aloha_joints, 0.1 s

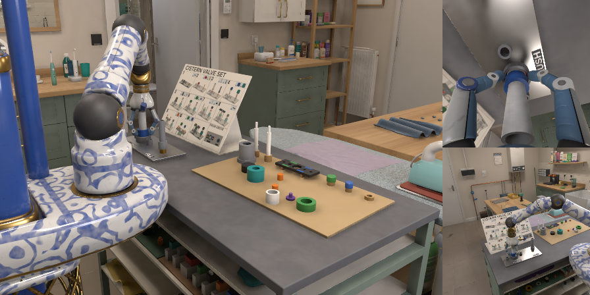R joints -49 53 13 68 -11 60 -67, 383 488 53, -1 1 -100, -64 77 1, 47, tips 0 -32 147, 27 16 147, -27 15 147. Torso joints 586. Base. Camera -250 -947 503, 54 78 -32, 82 -57 0
[-0.856, 0.917, 0.229, 1.192, -0.196, 1.054, -1.170, 0.33, 0.000, -0.032, 0.147, 0.027, 0.016, 0.147, -0.027, 0.015, 0.147, 0.586, 0.000, 0.000, 0.000]

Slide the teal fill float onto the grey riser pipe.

[-0.856, 0.917, 0.229, 1.191, -0.196, 1.055, -1.170, 0.35, 0.000, -0.033, 0.147, 0.029, 0.017, 0.147, -0.028, 0.016, 0.147, 0.586, 0.000, 0.000, 0.000]
